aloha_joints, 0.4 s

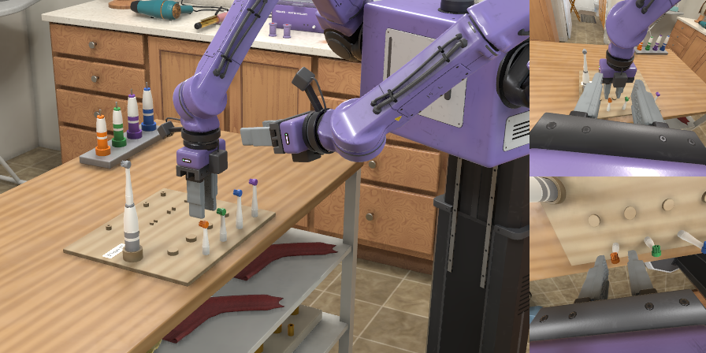R joints 141 -13 1 104 26 -43 -105, 497 -184 101, 0 0 -100, -92 -40 0, 30. L joints 139 23 29 114 87 -45 48, 480 -36 282, 15 -96 -25, -99 -15 -1, 42. Torso joints 785. Base. Camera 1300 1019 742, -57 -73 -37, -79 62 0
[2.422, 0.408, 0.509, 1.998, 1.525, -0.779, 0.833, 0.45, 2.453, -0.223, 0.024, 1.809, 0.455, -0.748, -1.837, 0.32, 0.785, 0.000, 0.000, 0.000]

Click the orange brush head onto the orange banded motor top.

[2.421, 0.408, 0.509, 1.998, 1.525, -0.780, 0.832, 0.45, 2.441, -0.226, 0.039, 1.786, 0.439, -0.754, -1.822, 0.32, 0.785, 0.000, 0.000, 0.000]
